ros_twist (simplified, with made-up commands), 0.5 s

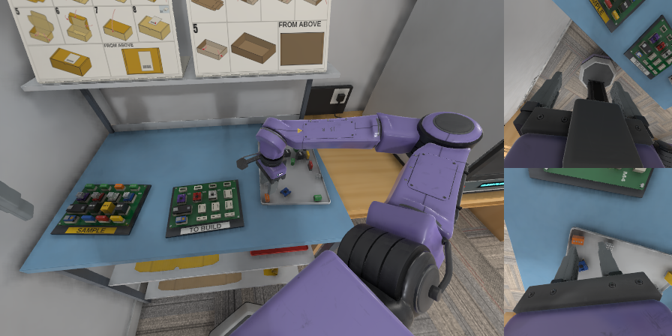R 397 -312 61, 1 0 -100, 99 -13 1, 38. L 441 210 309, 0 0 -100, 0 -100 0, 94. Base. Head -35 48. Camera 115 -46 570, 55 -39 -74, -58 -82 0

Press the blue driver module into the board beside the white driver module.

right_twist: {linear: {x: -0.046, y: -0.076, z: -0.013}, angular: {x: 0.00, y: 0.00, z: 0.30}}
right_gripper: {position: 0.038}
left_twist: {linear: {x: 0.000, y: 0.000, z: 0.000}, angular: {x: 0.00, y: 0.00, z: 0.00}}
left_gripper: {position: 0.094}
cmd_vel: {linear: {x: 0.000, y: 0.000}, angular: {z: 0.000}}
head: {pan: 0.00, tilt: 0.00}
